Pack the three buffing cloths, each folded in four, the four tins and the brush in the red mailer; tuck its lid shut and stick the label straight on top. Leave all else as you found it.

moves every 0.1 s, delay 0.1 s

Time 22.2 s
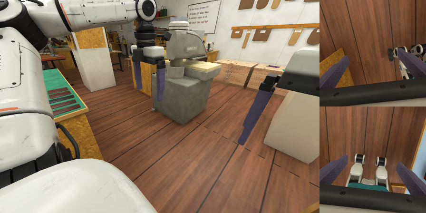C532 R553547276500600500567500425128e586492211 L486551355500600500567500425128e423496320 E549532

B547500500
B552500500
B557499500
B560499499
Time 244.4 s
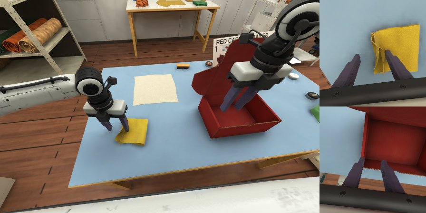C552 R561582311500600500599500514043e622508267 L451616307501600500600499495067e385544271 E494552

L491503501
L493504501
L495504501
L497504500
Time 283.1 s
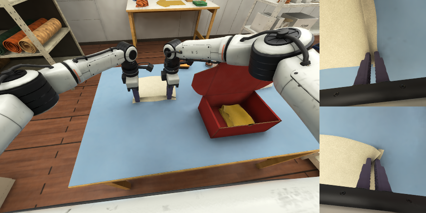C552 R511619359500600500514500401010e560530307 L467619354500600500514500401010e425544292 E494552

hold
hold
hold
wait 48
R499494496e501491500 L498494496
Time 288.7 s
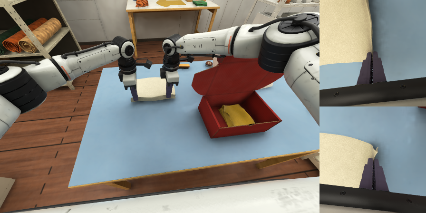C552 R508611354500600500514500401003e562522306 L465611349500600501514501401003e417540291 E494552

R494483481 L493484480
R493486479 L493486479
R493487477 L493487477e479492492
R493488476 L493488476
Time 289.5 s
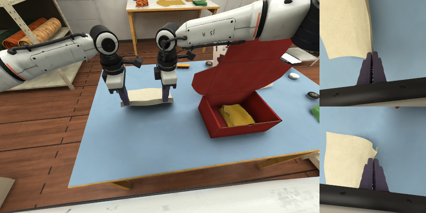C552 R504599335499600501514501401003e569510303 L460599329500600501514501401003e400535284 E494552

R499489476e504486495 L498489477
R499489476 L499489476
R499489476 L499489475
R499489476 L500489476
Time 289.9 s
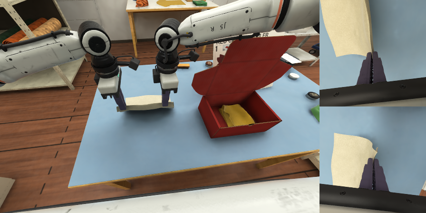C552 R503594324499600501514501401003e571504300 L459594319500600501514501401003e395533280 E494552

R500489476 L500489476
R501488476 L501488476e494491495
R501488475 L501488476
R501488476 L501488476
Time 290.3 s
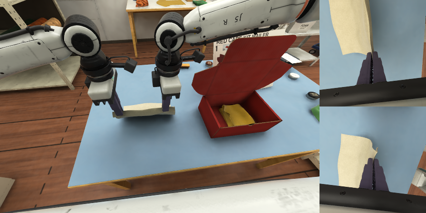C552 R503588313499600501514501401003e574499298 L460588308500600501514501401003e391529278 E494552

R502488477 L501488476
R502487477e503486493 L502488476
R502487476 L503487476
R503487475 L502487476
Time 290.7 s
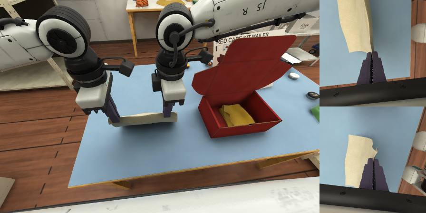C552 R504583303499600501514501401003e576494294 L461583297500600501514501401003e389527276 E494552

R503487476 L502487476
R502486477 L503485477
R502485478 L503484478
R502482481 L502483481
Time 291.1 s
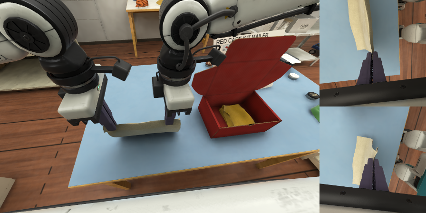C552 R505577293499600501514501401003e578490291 L462576287500600501514501401003e389524275 E494552

R503481483 L502481483
R502479486 L502479486
R501479489 L502479489e502481497
R501487494 L501487494e502484497
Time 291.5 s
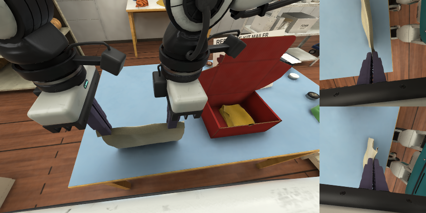C552 R506568286499600500514501401003e580486287 L463568281500600501514501401003e389517275 E494552

R500495498 L500496498
hold
hold
hold
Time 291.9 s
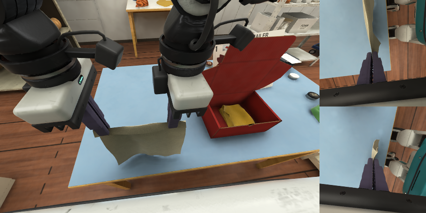C552 R506566286500600500514500401003e581485287 L463567280500600500514500401003e389516274 E494552

hold
hold
hold
hold
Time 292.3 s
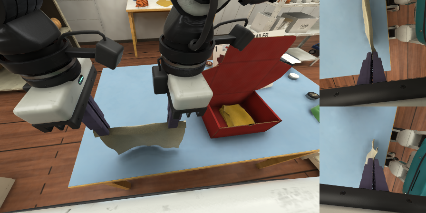C552 R506566286500600500514500401003e580485287 L463567281500600500514500401003e389516274 E494552

hold
R500507504 L500506504
R499513509 L499513509
R498513513 L498513513
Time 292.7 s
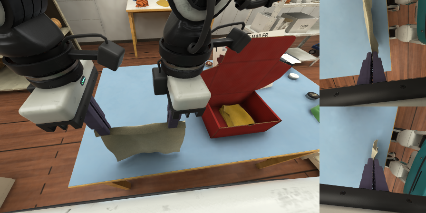C552 R506569288500600500514500401003e580487288 L462569282500600500514500401003e389518275 E494552

R498510515e496504504 L498510515
R498507516 L498507516
R498506517 L498506517
R497507518 L497506518
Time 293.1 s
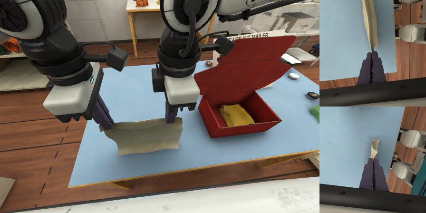C552 R505573295500600500514500401003e579489291 L461573289500600500514500401003e389521275 E494552

R497507518 L497507518
R498507517 L498507517
R498507517 L498507516
R498507516 L498508516
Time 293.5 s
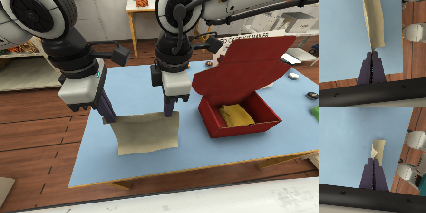C552 R504576302500600500514500401003e577492293 L460576297500600500514500401003e389523276 E494552

R498508516 L498508516
R498508516 L498508517
R498509516 L498508516
R498509516 L498509516
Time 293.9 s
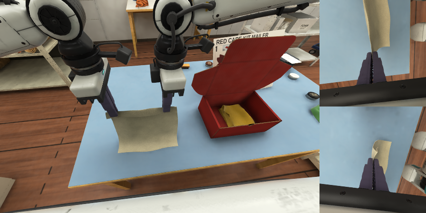C552 R503580309500600500514500401003e575496296 L459580304500600500514500401003e390525277 E494552

R498510516 L498510515
R498510515e493504504 L498510515
R497510515 L498510515
R497510515 L498511515
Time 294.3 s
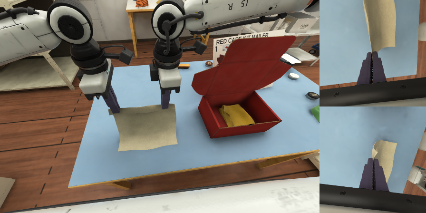C552 R502584316500600500514500401003e573499298 L459584311500600500514500401003e392528278 E494552

R498511515 L498511515
R498512515 L498512516e504503503
R498514516 L498514516e504503503
R498515517 L498514516
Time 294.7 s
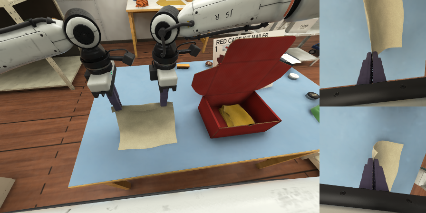C552 R501590323500600500514500401003e570503300 L458590318500600500514500401003e393530280 E494552

R498515516 L498515516
R498512512 L498512513
R499508509 L499508509
L499504504
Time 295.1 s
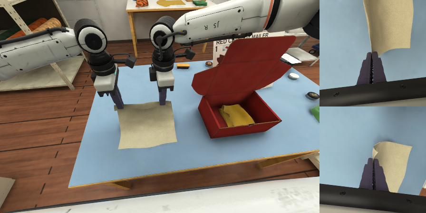C552 R500595328500600500514500401003e568507302 L457595323500600500514500401003e395532281 E494552

R500501501 L500501501
hold
hold
hold
R500504499 L500504498
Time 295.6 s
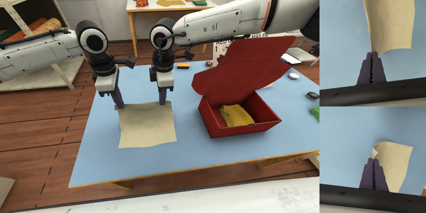C552 R500595329500600500514500401003e568507302 L457595323500600500514500401003e395532281 E494552

R501509496 L501509497
R502514494 L502514495
R502517492 L502517492
R502517491 L502517491
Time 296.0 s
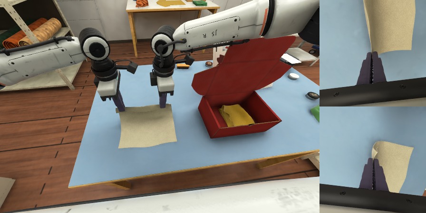C552 R501601326500600500514500401003e568509303 L457601321500600500514500401003e394535280 E494552

R502515491 L502515491
R502513490 L502513491
R502512488 L502512489
R502511488 L501511488
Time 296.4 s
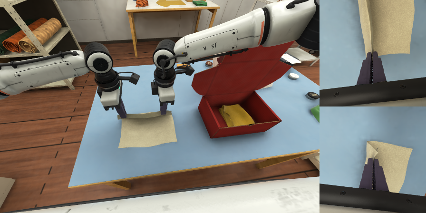C552 R502607322500600500514500401003e569511303 L458607317500600500514500401003e393538279 E494552

R502510487 L501511487
R502510487e499499500 L502510487
R502510487 L503509487
R502510486 L503510485
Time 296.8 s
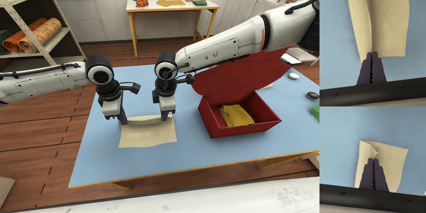C552 R503612316500600500514500401003e569511303 L459611311500600500514500401003e392541278 E494552

R503510484 L502511484e498502498
R503510483 L502510484
R503509484 L503509484
R502507487 L502508486
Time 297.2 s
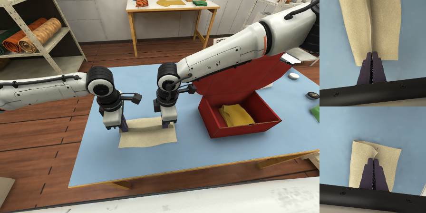C552 R504616309500600500514500401003e570512303 L460616304500600500514500401003e390542277 E494552

R501506491 L501506490
R501506494 L501506495
R501506498 L500507498
R500505500 L500505500
